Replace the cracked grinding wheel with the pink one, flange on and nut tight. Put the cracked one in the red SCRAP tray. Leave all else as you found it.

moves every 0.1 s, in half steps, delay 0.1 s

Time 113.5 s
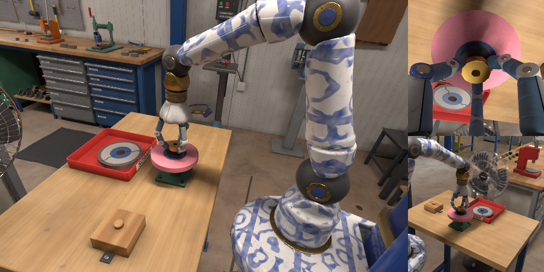C532 R480594391500600500436500424035t500475646i523512646m479515646e548500358

R500498500499610498500t500522490
R500498500500612500500
R500498500500610500500i475488486m524479484
R500498500499610498500
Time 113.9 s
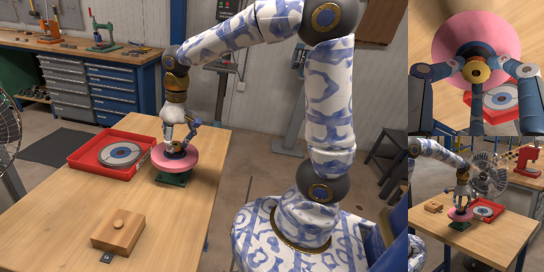C532 R480594391500600500400500508035t500474646i523512646m479514646e547500357

R500498500499610498500
R500498500500610500500
R500498500500610500500
R500498500500610500500
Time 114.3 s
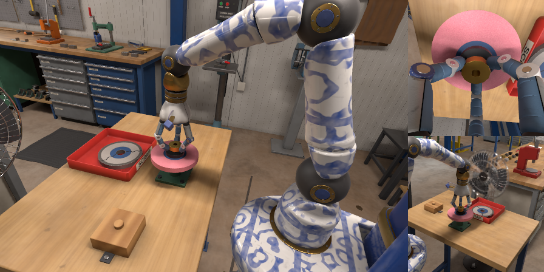C532 R480594391500600500431500573035t500474646i522513646m478514646e547500356

R500498500500612500500
R500498500500610500500
R500498500500610500500
R500498500500610500500
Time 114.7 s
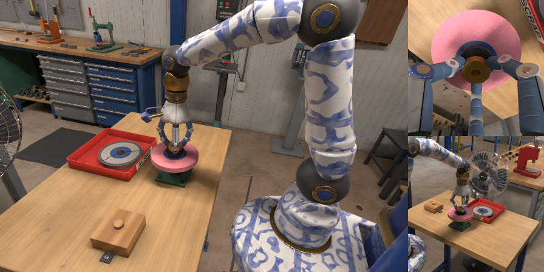C532 R480594391500600500509500600035t500474646i522513646m478513646e546500355

R500498500500608500500
R500498500500610500500
R500498500500610500500
R500498500500610500500i475488487m524479484
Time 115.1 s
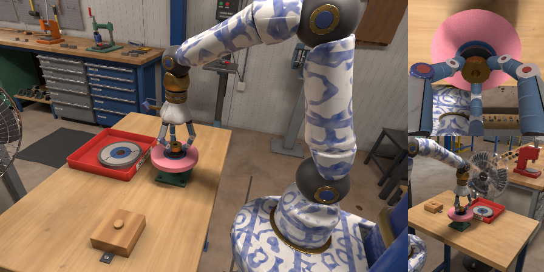C532 R480594391500600500586500551035t500475646i522513646m478513646e546501354

R500498500499612498500
R500498500499604498500
R500498500502562499500
R500498500502520499500
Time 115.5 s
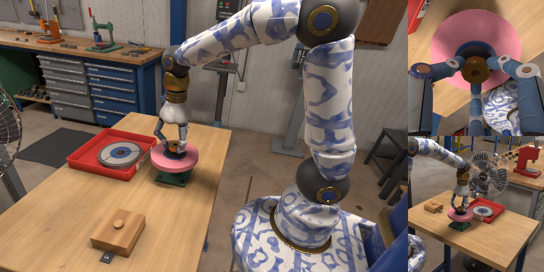C532 R480594391500600500599500486035t500474646i522513646m478513646e545501353

R500498500500504500500t500519491i479489489m522481486
Rt500516494i484492493m517483490
Rt500513495i487493494m515488492
Rt500505499i495498499m505495498
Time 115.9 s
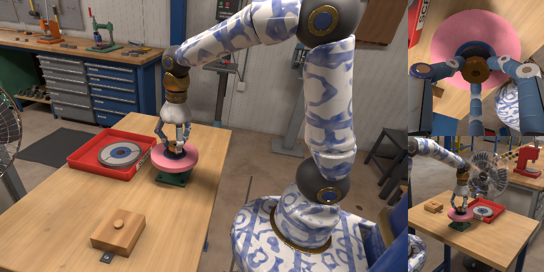C532 R480594391500600500598500482036t500474647i522513646m477513647e545501353

R500498500500496500500t500500499i500501500m500501500
R500498500500474500500t500499500i501501500m499500500
R499500498500448500500t500499499i501501499
R500500500500420500500t500498500i502500500m499501500
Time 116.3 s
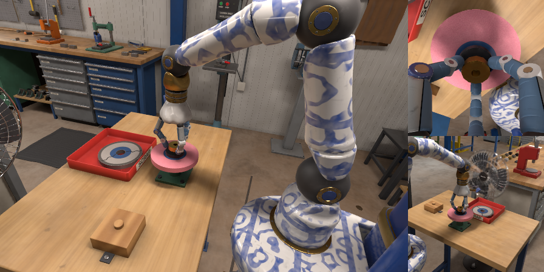C532 R480594391500600500599500510040t500472646i524515646m476514647e545501353

R501500502500396500500t500495500i505502500m495503500
R500500500501386502500t500495500i506502500
R500500500500384503500t500496500i504502500
R500500500500384500500
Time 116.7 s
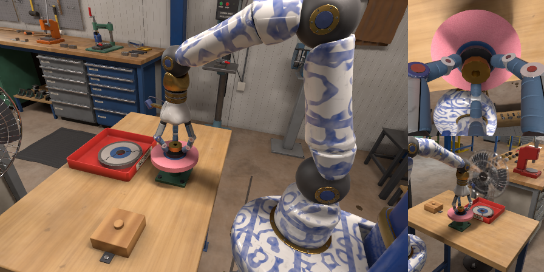C532 R480594391500600500566500575050t500467646i529517646m471517647e546500354

R500500500500384500500
R500498500500386500500
R501498502500384500500
R500500500500384500500
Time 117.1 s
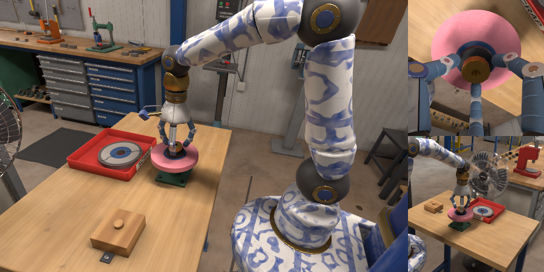C532 R480594391500600500472500596051t500466646i529517646m471517647e546500355

R500500500498384501500
R500500500498384501500
R500500500500384500500
R500500500500384500500
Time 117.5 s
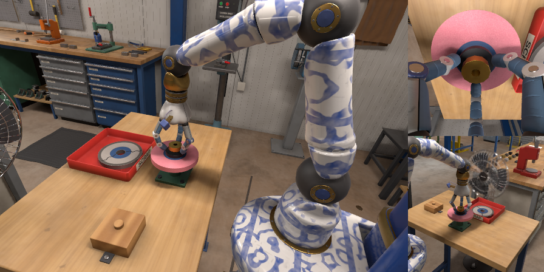C532 R480594391500600500413500549051t500466646i529517646m471517647e547500357

R500498500500384500500
R500498500500384500500
R500500500501384502500
R500500500501384502500
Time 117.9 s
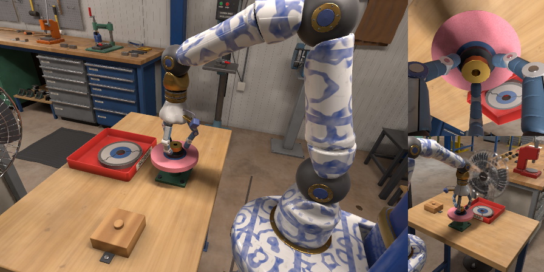C532 R480594391500600500407500463051t500466646i529517646m471517647e548500358

R500500500500384500500
R500500500500384500500
R500500500500384500500
R502498499500384500500
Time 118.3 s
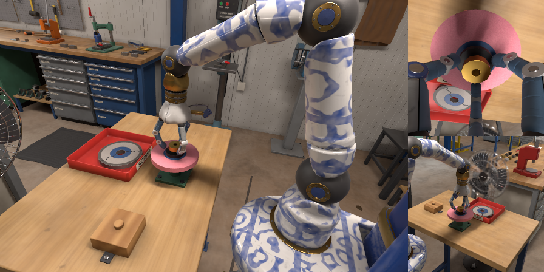C532 R480594391500600500471500404051t500466646i529517646m471517647e548500359

R500500500500384500500
R500500500500384500500
R500500500498394501500
R500500500498434501500
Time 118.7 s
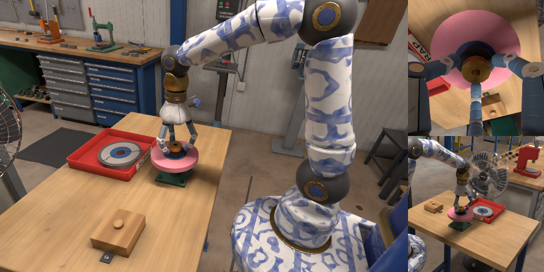C532 R480594391500600500558500419051t500466646i529517646m471517647e549501360

R501500502501478502500
hold
R500498500500500500500
hold
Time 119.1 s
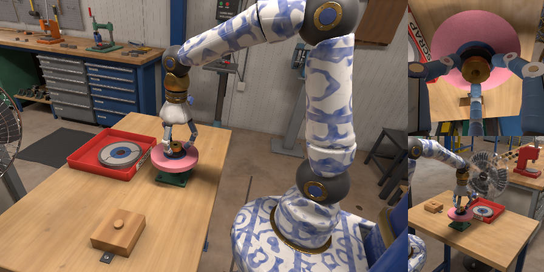C532 R480594391500600500562500422051t500466646i529517646m471517647e549500360

Rt500502500i499499501m503498500
Rt500508500i494496501m508495500
Rt500512500i491494500m511494499
Rt500503500i498498499m502499499
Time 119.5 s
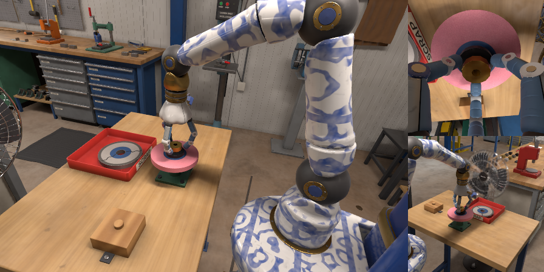C532 R480594391500600500562500422039t500473647i525514647m476513647e549501360

R500500500500504500500t500507498i490494496m511494496
R500500500500522500500t500517492i478487488m523487487
R500500500500546500500t500527486i467482479m534480478
R500498500500576500500t500521489i473486484m527483483
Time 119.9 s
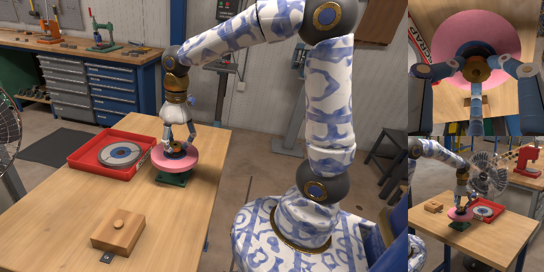C532 R480594391500600500547500412034t500475646i523512646m479513646e549501360

R501498502499596498500t500518492i476488488m523485487
R502498499499604498500t500521490i473486485m526483484
R502498499500608500500t500523488i470484482m529481481
R502498499500608500500t500526486i467483479m532480478
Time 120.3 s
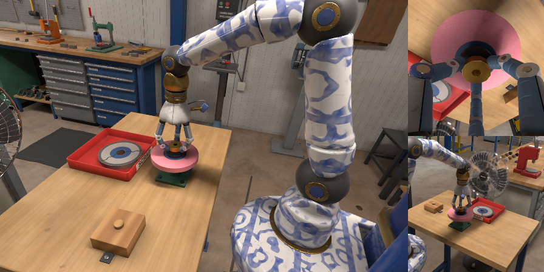C532 R480594391500600500471500404034t500475646i523512646m479513646e548500359

R500498500499606498500
R500498500499606498500
R500498500502606499500
R500498500502606499500
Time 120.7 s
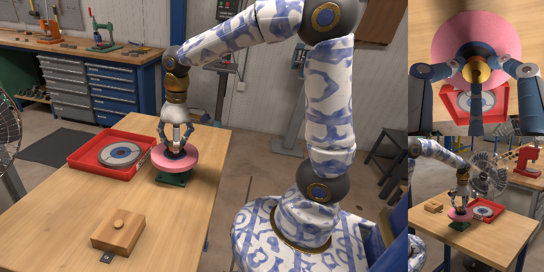C532 R480594391500600500411500455034t500476646i523512646m479513646e548500358

R500498500500602500500
R500496500500586500500
R499496498499564498500
R499498498497554500500t500523488i469485482m529480480
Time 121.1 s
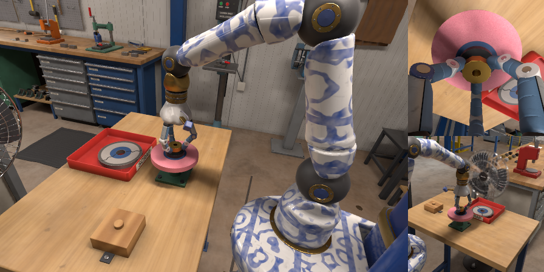C532 R480594391500600500402500518034t500475646i522512646m479513646e547501357

R500498500500552500500t500519491i475488487m524483485
R500496500500552500500t500522489i472486484m527482482
R500496500500552500500t500518492i476489488m523485487
R500498500500552500500
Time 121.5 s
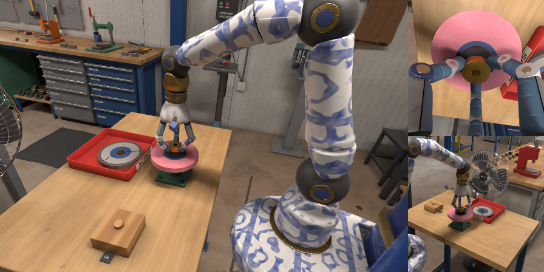C532 R480594391500600500419500559034t500475646i522512646m478512646e547500356

R500498500500552500500
R500498500500552500500
R500498500500552500500m523484487
R500498500500552500500
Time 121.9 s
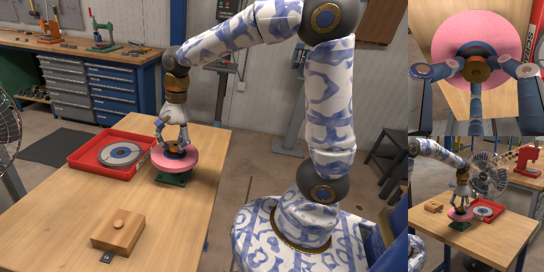C532 R480594391500600500449500586034t500475646i522512646m478512646e547500356

R500498500500554500500t500521489i473488485m526482483
R500498500500552500500t500524488i470486483m529481481
R500498500500552500500t500527485i467484479m532479477
R500498500500552500500t500526486
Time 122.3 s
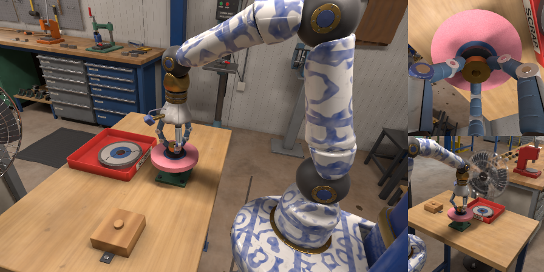C532 R480594391500600501482499598034t500475646i522512646m478512646e546500355

R498496501500554500500
R498496501498552501500
R500498500498552501500
R500496500500552500500
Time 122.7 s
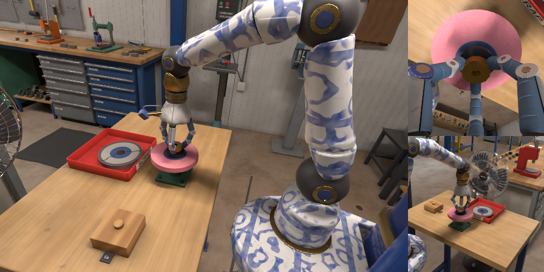C532 R480594391500600500527500596034t500475646i522512645m478512646e546500355

R500496500500552500500
R500498500500552500500
R498496501500554500500
R498496501500554500500i465487479m529476478
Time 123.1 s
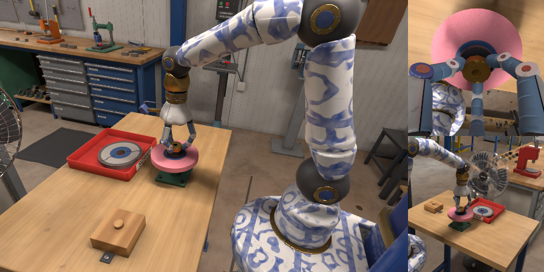C532 R480595391500600500561500579034t500475645i525507646m483517645e546500354

R500500500500488500500i463490479m526473478
Ri462493479m524469478
hold
hold
